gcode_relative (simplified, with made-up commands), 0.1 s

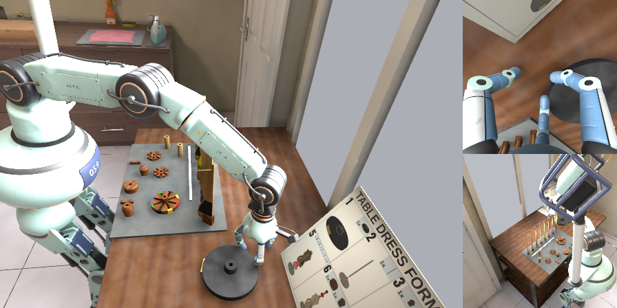R 619 -261 18, 1 0 -100, -86 -51 -1, 54, tips 0 -43 147, 25 13 144, -23 25 144. Base. Camera 497 -735 717, 5 79 -61, 100 -1 7

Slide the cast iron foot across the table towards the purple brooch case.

G91 G1 X-7.6 Y-5.7 Z0.0 A-0.2 B-0.1 C-3.6 S67.8
M100 (index) 2.2 1.6 0.4
M100 (middle) -2.3 -0.2 0.9
